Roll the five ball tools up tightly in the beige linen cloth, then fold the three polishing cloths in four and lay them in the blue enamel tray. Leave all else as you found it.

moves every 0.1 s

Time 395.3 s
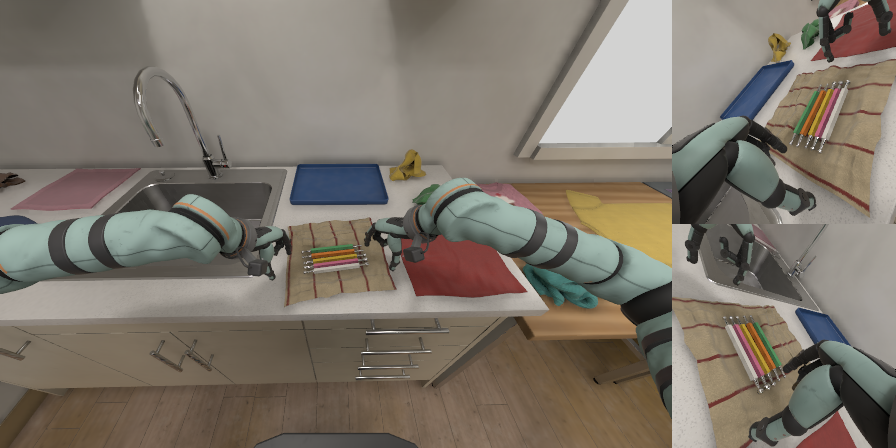C544 R520595329491599495442499582045t513501604i513580605m505537563e605569284 L468596324510599497462501408036t513494605i513427606m505463561e382554284 E500535

R502499496501491499500t500504500i500495500 L502498496500509501500t500497500i500503500m501500500
R502499496501490499500t500504500i500495500 L502499495500509501500t501485499i501514499m500500498
R502498496500490499500t500504500i500496500 L503499495500509501500t500498500i500502500m500500501
R503498496500491499500t500502500i500499500 L503498496500509501500t500498499i500502499
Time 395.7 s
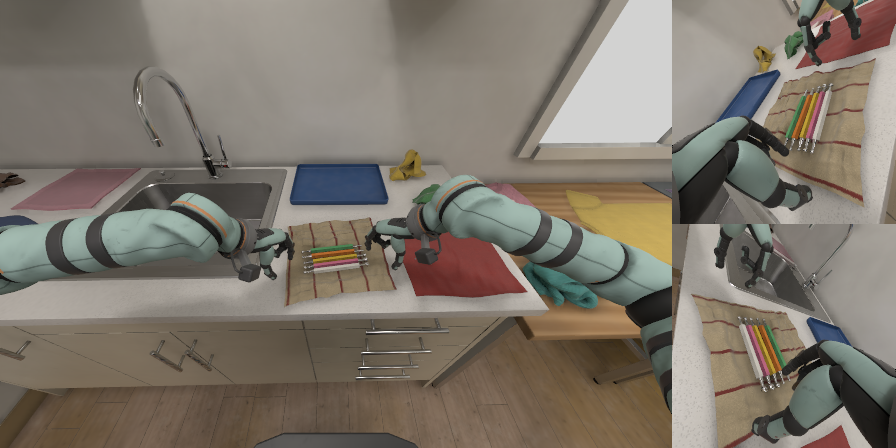C544 R521595327493600494432499574038t513505604i513575605m505537563e606569283 L468596322508600496451501413027t513488605i513434606m505463561e381555284 E500535

R503499495501491499500t500509500i500490500m500500499 L503498496501509501500i499498500
R502501495501489499500t500502500i500498500 L503500495501510501500t499500500i500499500
R501502494501486499500i500499500 L503503493501513501500i500501500
R502503494502484499500t500509499i500491499m500500499 L503504492501514501500t500497500i500503500m500500499
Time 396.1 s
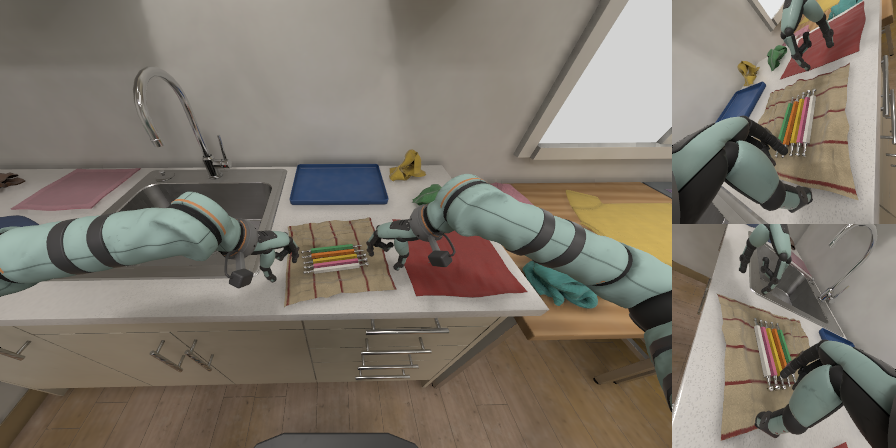C544 R522596326495600495421500561031t513510604i513569606m505537562e607570282 L470596321506600496438500422029t513490604i513432606m505463563e381556283 E500535

R502504494502484500500t500502500i500497500m500500501 L504504493501514501500t500492499i500508499m500500498
R502505494501484500500m500500501 L505504493501515501500t500499500i500501500m499500500
R502504494501484499500t500506500i500494500m500500499 L504504492501515501500t501492499i501508499m500500499
R502504494501484499500t500502500i500497500m501500500 L503504492501514501500t500499500i500501500m500500501
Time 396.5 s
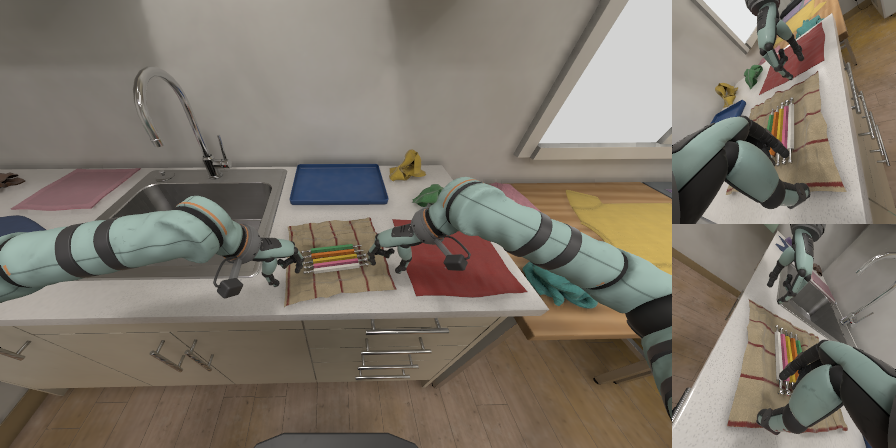C544 R523599323498600496407499537024t513513604i513565606m505537562e607572281 L471599317503600497420500440022t513485604i513437605m505463562e381558283 E500535

R502504493501484499500t500506499i500494499m501500500e497509500 L504504493502514500500t500497500i500504500
R502504493502484500500t501513498i501487497m500500498 L504504492502515500500t500491499i500509499m500500498
R502504494502484500500t500501500i500498500m499500500 L504504492501515501500t500499500i500501500m500500501
R502504494501484499500t500507499i500493499m499500500 L504504493501514501500t501492499i501507499m500500499
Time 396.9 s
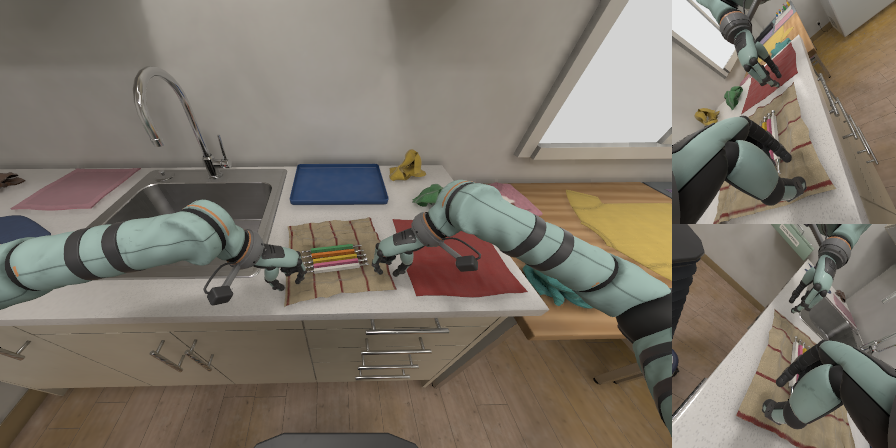C544 R524601321499600498401499513010t513523603i514554604m505537561e606575281 L473601314501600499409501460012t513478604i513444605m505464561e382560283 E500535

R502504494501484499500t499496501i499504501m500500502 L504504493501514501500t500502501i500497501m500500501
R501503495501489500500t500505499i500496499m501500500 L503503494501510501500m500500501
R500501497500496500500t500497501i500504501m500500501 L501500496500504500500
L500499498500501500500i499499500
